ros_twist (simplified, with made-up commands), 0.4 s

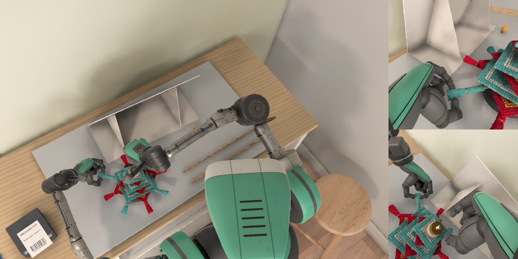R 460 145 1005, 2 -2 -100, 99 14 1, 20, tips 11 23 123, 17 73 127, 6 43 73, -10 41 62, -22 40 56. L 542 245 843, -37 -43 -82, -77 64 1, 9, tips 16 -29 108, 19 -60 111, 6 -45 63, -10 -43 55, -22 -42 51. Base. Camera -45 374 2261, 35 -33 -88, -57 -82 8

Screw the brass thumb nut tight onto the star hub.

right_twist: {linear: {x: -0.015, y: 0.014, z: 0.002}, angular: {x: 0.00, y: 0.03, z: 0.98}}
right_gripper: {position: 0.025}
right_thumb: {thumb_x: 0.002, thumb_y: 0.001, thumb_z: 0.001}
right_index: {index_x: -0.002, index_y: 0.000, index_z: -0.001}
right_middle: {middle_x: 0.000, middle_y: 0.000, middle_z: 0.000}
right_ring: {ring_x: 0.000, ring_y: -0.003, ring_z: 0.010}
right_little: {little_x: 0.002, little_y: -0.003, little_z: 0.008}
left_twist: {linear: {x: 0.011, y: 0.010, z: 0.003}, angular: {x: 0.00, y: 0.00, z: -0.09}}
left_gripper: {position: 0.023}
left_thumb: {thumb_x: -0.001, thumb_y: 0.019, thumb_z: -0.003}
left_index: {index_x: -0.005, index_y: -0.030, index_z: -0.006}
left_middle: {middle_x: 0.000, middle_y: 0.004, middle_z: 0.020}
left_ring: {ring_x: 0.001, ring_y: 0.010, ring_z: 0.017}
left_little: {little_x: 0.000, little_y: 0.003, little_z: 0.011}
cmd_vel: {linear: {x: 0.000, y: 0.000}, angular: {z: 0.000}}
